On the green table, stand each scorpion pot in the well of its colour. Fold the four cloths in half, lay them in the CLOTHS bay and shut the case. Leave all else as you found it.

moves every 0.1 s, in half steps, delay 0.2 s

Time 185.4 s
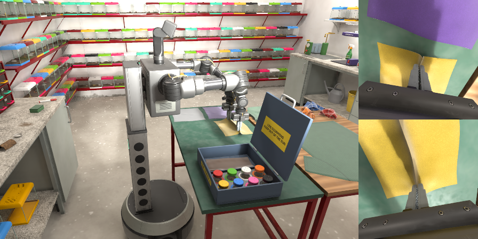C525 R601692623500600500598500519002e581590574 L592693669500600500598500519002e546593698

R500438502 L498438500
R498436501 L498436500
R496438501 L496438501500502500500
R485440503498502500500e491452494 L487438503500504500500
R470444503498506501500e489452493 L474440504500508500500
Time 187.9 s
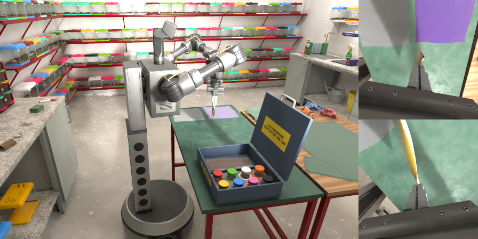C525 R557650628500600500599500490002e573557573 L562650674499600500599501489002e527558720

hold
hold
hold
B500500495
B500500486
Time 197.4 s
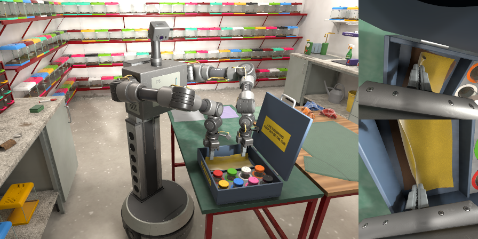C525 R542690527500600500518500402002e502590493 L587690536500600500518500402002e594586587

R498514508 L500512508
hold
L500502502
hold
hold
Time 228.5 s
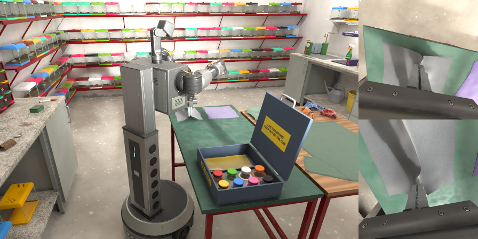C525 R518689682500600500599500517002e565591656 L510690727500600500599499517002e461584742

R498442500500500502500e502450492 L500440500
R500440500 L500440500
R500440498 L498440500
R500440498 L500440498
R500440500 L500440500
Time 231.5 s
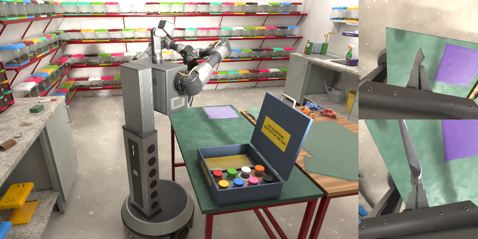C525 R524649677500600500600500509002e568558637 L520649723500600499600500509002e465558738

B500500446
B500500441
L500498498 B500500436
R500500498 L500498498 B500500431
B500500427
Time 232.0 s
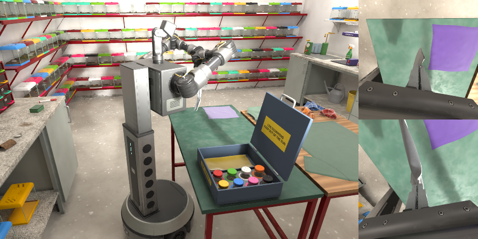C525 R536649662500600500600500490002e573558614 L541649709500600499600500490002e492558733

B500500423
L500500498 B500500421
B500500418
B500500416
B500500414
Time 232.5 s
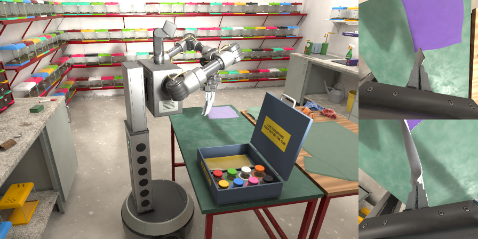C525 R550649638500600500593500463002e571558581 L567649681499600499593500463002e527558718

B500500412
B500500412
B500500412
B500500412
B500500413
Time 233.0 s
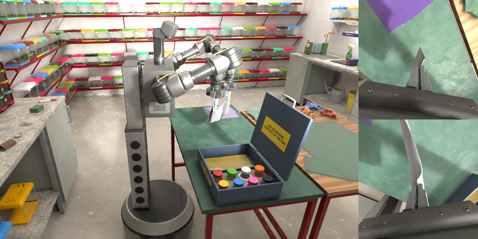C525 R556649607500600500577501436002e558558546 L586649643499600500577500436002e559558690

B500500415
B500500416
B500500420
B500500422
B500500427
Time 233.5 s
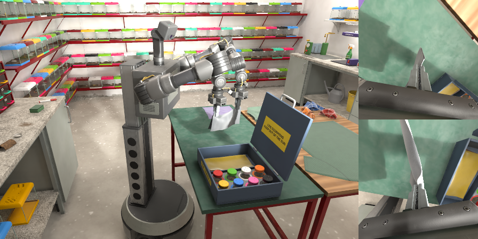C525 R552649576500600500554501416002e536558517 L591649601499600500554500416002e581558654

B500500431
B500500435
B500500439
B500500445
B500500450
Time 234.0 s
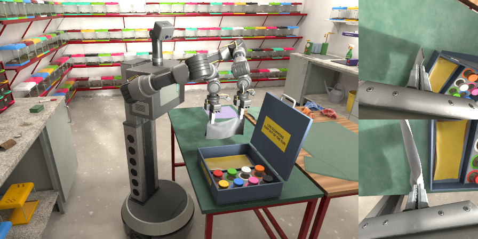C525 R542649552500600500530500405002e512558500 L586649566499600500530500405002e590558622

B500500456
B500500463
L501500502 B500500468
B500500475
R501498502 L501500504 B500500482
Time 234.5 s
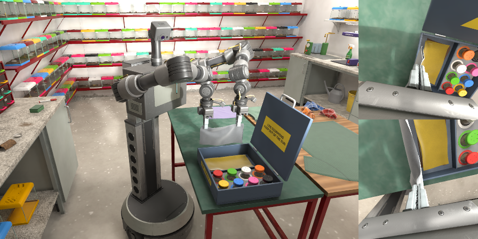C525 R532649539500600500514500401002e496558493 L578649545499600500514500401002e591558601

B500500489
hold
hold
hold
B500500500
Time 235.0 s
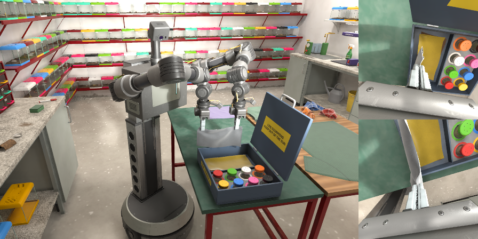C525 R529649536500600500509500400002e491558492 L576649540499600500509500400002e591558596

hold
hold
hold
hold
hold
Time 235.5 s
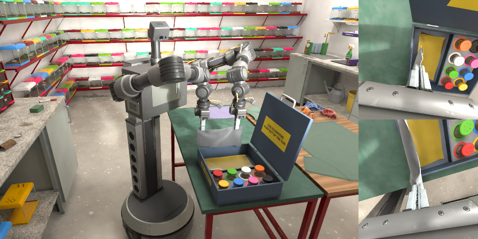C525 R529649536500600500509500400002e491558492 L576649540499600500509500400002e591558596

hold
hold
hold
hold
hold
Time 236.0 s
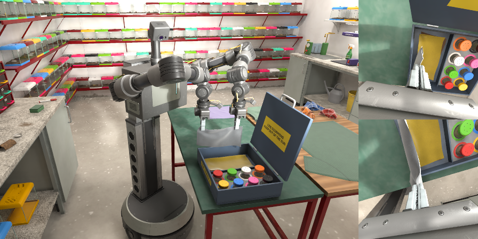C525 R529649536500600500509500400002e491558492 L576649540499600500509500400002e591558596

R507500498500498500500 L506500501500498500500
R515500496 L512500501
R527500492500494500500 L524500502500496500500
R536502488500492500500 L533500500500494500500
R543504486498492500500 L541504500500490500500
R545512484498492500500 L543512500500490498500
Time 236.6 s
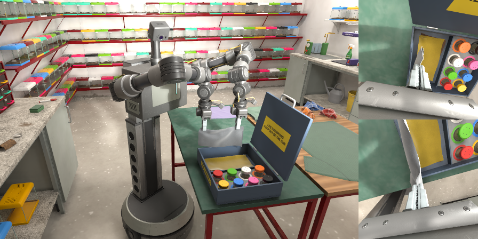C525 R533649535500600501512501401002e493558493 L579649540499600500511500401002e592558597

R534524488498492500500 L533524500499492498500
R519538490 L521536499
R507542496500498498500 L509542498500498500500
R500540498 L502540499
R498534500 L498534500
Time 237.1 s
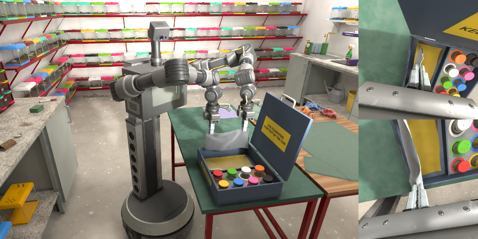C525 R541654532499600500518500402002e497564495 L587654540500600500518500402002e594563597

R498532501 L498530501
R500528502 L500528502
R500528500e507514504 L500528500
R501526494 L502526492
R501524488 L501526488
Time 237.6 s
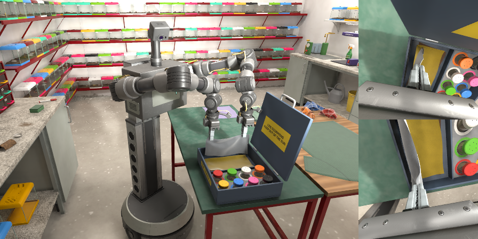C525 R541663532500600500518500402002e499569495 L587663540500600500518500402002e595569596

R502522482 L502522482
R503520480 L503520480
R503520480 L503520480
R503520480 L502520482
R503522480 L502520482
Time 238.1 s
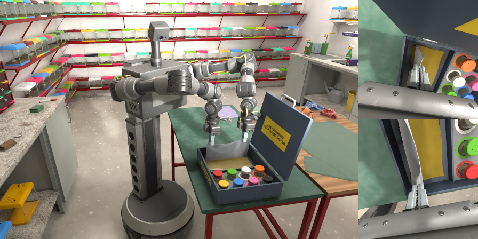C525 R542669528500600500518500402002e499573493 L588669536500600500518500402002e594573591

R505520481 L503520480
R502520482 L505520481
R502520482 L503520480
R503522480 L502522482
R505520481 L503520480
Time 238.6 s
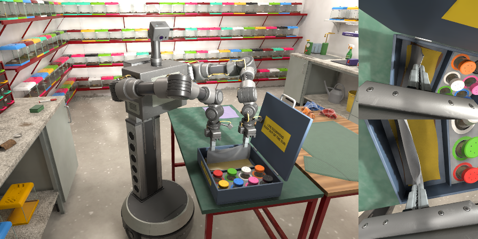C525 R543674523500600500518500402002e498577491 L588674532500600500518500402002e592577586

R503520480 L503520480
R502518482 L502518482
R502518482 L504518484
R504516483 L504516483
R504516483 L502518482
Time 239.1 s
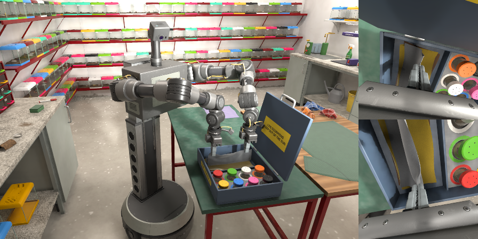C525 R543679518500600500518500402002e498581489 L589679527500600500518500402002e590581582

R502516484 L502518482
R502518484 L502516482
R502516484 L504514484
R502516484 L504516484
R503516486 L501516486
